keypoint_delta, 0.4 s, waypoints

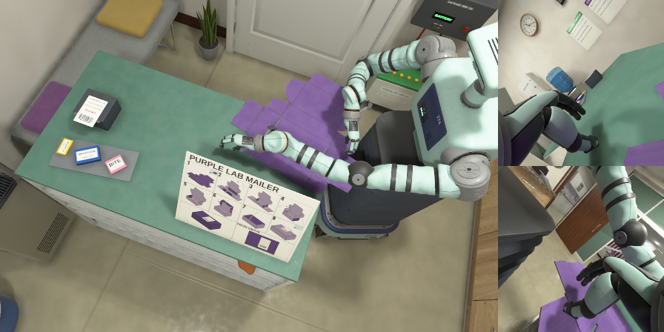R 477 1184 578, 1 96 -28, 1 -28 -96, 40, tips 13 13 104, 18 66 105, 4 65 105. L 18 1177 561, -53 85 4, 85 53 -7, 40, tips 13 -13 105, 18 -66 105, 4 -66 105. Base. Camera 2101, 7 92 38, 100 -8 0

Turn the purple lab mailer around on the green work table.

R512506484500499496500501504t500500500i500500500m500501499 L510500525504502499496498501t499500500m500500500 B499500500
